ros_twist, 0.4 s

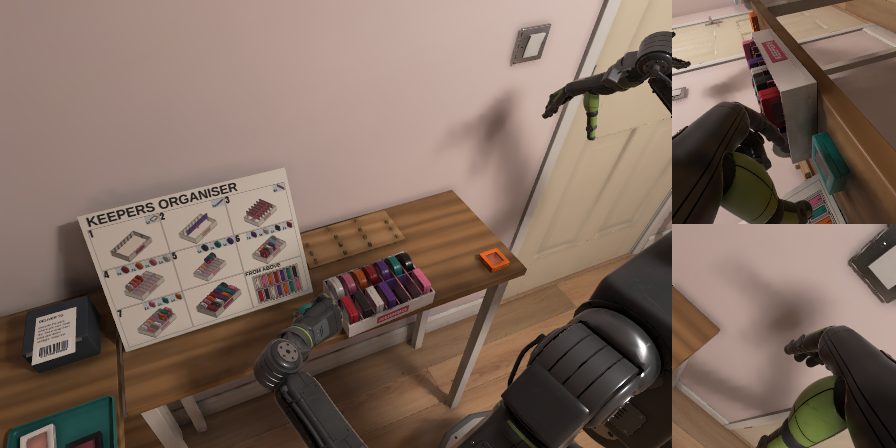R 450 -332 1078, 0 0 -100, 100 0 0, 96, tips 15 -12 123, 21 106 124, 4 106 125, -13 107 122, -28 104 102. L 471 355 839, 83 -22 -51, 25 97 0, 41, tips 15 -8 125, 15 -85 125, 6 -44 74, -10 -40 66, -21 -40 59. Base. Camera -24 613 1621, 61 -39 -69, -54 -84 -1

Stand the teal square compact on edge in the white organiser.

right_twist: {linear: {x: 0.000, y: 0.000, z: 0.000}, angular: {x: 0.00, y: 0.00, z: 0.00}}
right_gripper: {position: 0.096}
right_thumb: {thumb_x: 0.000, thumb_y: 0.000, thumb_z: 0.000}
right_index: {index_x: 0.000, index_y: 0.000, index_z: 0.000}
right_middle: {middle_x: 0.000, middle_y: 0.000, middle_z: 0.000}
right_ring: {ring_x: 0.000, ring_y: 0.000, ring_z: 0.000}
right_little: {little_x: 0.000, little_y: 0.000, little_z: 0.000}
left_twist: {linear: {x: -0.003, y: 0.002, z: -0.074}, angular: {x: 0.00, y: 0.00, z: 0.03}}
left_gripper: {position: 0.041}
left_thumb: {thumb_x: 0.000, thumb_y: 0.000, thumb_z: 0.000}
left_index: {index_x: 0.000, index_y: 0.000, index_z: 0.000}
left_middle: {middle_x: 0.000, middle_y: 0.000, middle_z: 0.000}
left_ring: {ring_x: 0.000, ring_y: 0.000, ring_z: 0.000}
left_little: {little_x: 0.000, little_y: 0.000, little_z: 0.000}
cmd_vel: {linear: {x: 0.000, y: 0.000}, angular: {z: 0.000}}
